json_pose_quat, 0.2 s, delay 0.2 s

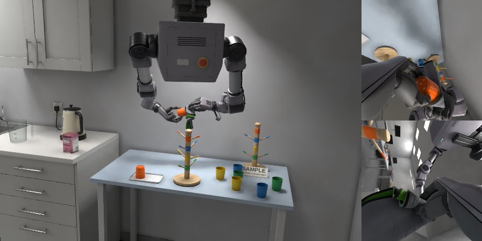R 510 -93 1189, 37 88 -30, -66 47 58, 3, tips 19 39 123, 21 59 126, 5 55 125, -12 43 56, -28 40 51. L 541 -29 1156, -20 -95 26, 23 21 95, 42, tips 14 -18 124, 23 -75 125, 5 -75 125, -12 -43 56, -28 -40 50. Base. Camera -1498 201 1568, 97 -11 -22, -11 -99 3
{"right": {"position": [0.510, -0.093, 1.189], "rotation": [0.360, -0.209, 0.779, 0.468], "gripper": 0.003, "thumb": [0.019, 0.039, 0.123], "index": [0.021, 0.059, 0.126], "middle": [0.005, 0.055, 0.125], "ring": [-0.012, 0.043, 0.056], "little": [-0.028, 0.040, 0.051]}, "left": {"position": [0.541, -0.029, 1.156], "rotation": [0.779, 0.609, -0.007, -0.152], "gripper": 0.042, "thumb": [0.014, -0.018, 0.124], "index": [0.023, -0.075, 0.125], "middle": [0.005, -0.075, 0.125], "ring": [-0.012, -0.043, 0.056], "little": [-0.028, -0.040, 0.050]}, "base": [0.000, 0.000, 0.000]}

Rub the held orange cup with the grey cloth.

{"right": {"position": [0.511, -0.086, 1.187], "rotation": [0.359, -0.209, 0.780, 0.467], "gripper": 0.012, "thumb": [0.015, 0.026, 0.124], "index": [0.022, 0.070, 0.126], "middle": [0.005, 0.070, 0.125], "ring": [-0.012, 0.042, 0.061], "little": [-0.028, 0.039, 0.055]}, "left": {"position": [0.541, -0.031, 1.156], "gripper": 0.028, "thumb": [0.017, -0.048, 0.116], "index": [0.022, -0.059, 0.122], "middle": [0.005, -0.059, 0.120], "little": [-0.027, -0.040, 0.051]}}
